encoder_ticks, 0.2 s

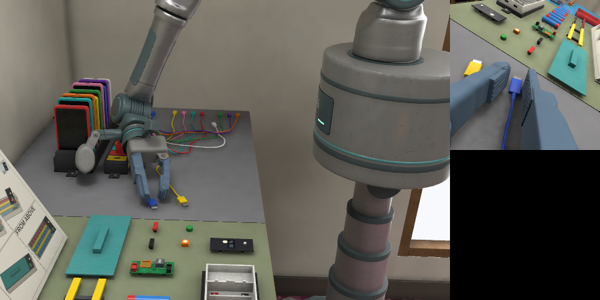R joints -2 83 74 67 73 19, 560 235 25, -26 87 -41, 95 31 7, 22. Torso joints 325. Base. Camera 444 1160 539, -4 -91 -40, -100 2 4
2028,2995,2887,2810,2879,2260,22,325,0,0,2048

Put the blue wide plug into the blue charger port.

2028,3002,2881,2810,2879,2259,22,325,0,0,2048
